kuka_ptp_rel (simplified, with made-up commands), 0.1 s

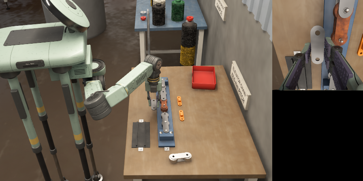R joints 91 105 -69 132 -65 95 -37, 528 -116 80, 1 -1 -100, 99 -15 1, 28. Torso joints 606. Base. Camera 336 -1332 1069, 7 80 -59, 99 -12 -5

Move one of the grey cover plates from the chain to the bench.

PTP_REL {A1 0.80, A2 -0.29, A3 -1.34, A4 2.52, A5 -1.14, A6 -1.62, A7 1.13}
GRIP(0.2)
